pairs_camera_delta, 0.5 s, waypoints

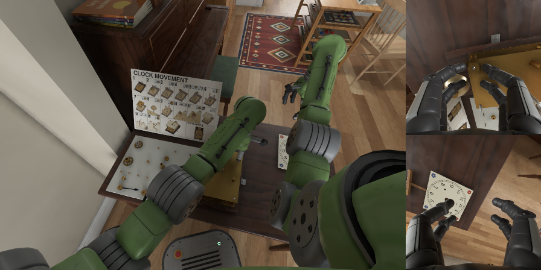R 382 -111 739, 0 57 82, -21 -80 55, 69, tips 18 -43 146, 18 43 147, -18 43 147, -18 -43 147. L 138 71 724, 1 57 82, -41 76 -51, 28, tips 19 22 147, 18 -22 147, -18 -22 147, -18 22 147. Base. Camera 751, 0 -57 -82

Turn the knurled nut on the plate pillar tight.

R: position x=+0 y=+0 z=+0 grip=+1 index index_x=+0 index_y=+0 index_z=+0 middle middle_x=+0 middle_y=+0 middle_z=+0 ring ring_x=+0 ring_y=+0 ring_z=+0 | L: position x=+3 y=+16 z=-11 rotation rx=-0.2 ry=-37.9 rz=-55.1 grip=+1 thumb thumb_x=+0 thumb_y=-1 thumb_z=+0 index index_x=+0 index_y=+0 index_z=+0 middle middle_x=+0 middle_y=+1 middle_z=-1 ring ring_x=+0 ring_y=+0 ring_z=+0 | base forward=+0 left=+0 turn_left=+0.0
